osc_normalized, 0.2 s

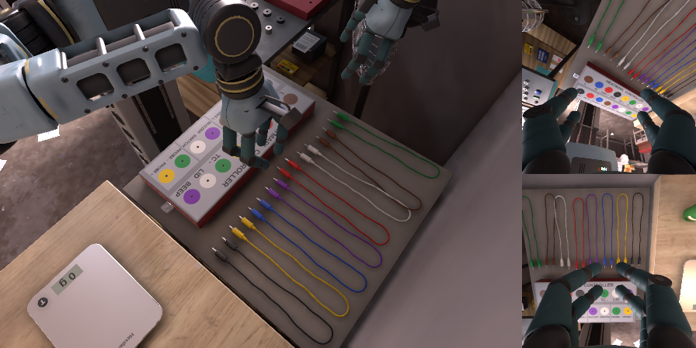R 494 -100 276, 21 0 -98, 0 -100 0, 18, tips 19 -17 131, 19 17 131, -19 17 131, -19 -17 131. L 491 181 267, -28 -19 -94, 57 -82 0, 84, tips 19 50 131, 19 -50 131, -19 -50 131, -19 50 131. Base. Camera 706 -326 751, -34 35 -87, 77 64 -4

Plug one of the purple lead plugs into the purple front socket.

[-0.001, -0.001, 0.001, 0.000, 0.003, 0.000, 0.67, 0.000, 0.000, 0.000, 0.000, 0.000, 0.000, 0.000, 0.000, 0.000, 0.000, 0.000, 0.000, -0.002, 0.000, 0.001, 0.000, 0.000, 0.000, -0.51, 0.000, 0.000, 0.000, 0.000, 0.000, 0.000, 0.000, 0.000, 0.000, 0.000, 0.000, 0.000, -0.155, 0.006, 0.000]
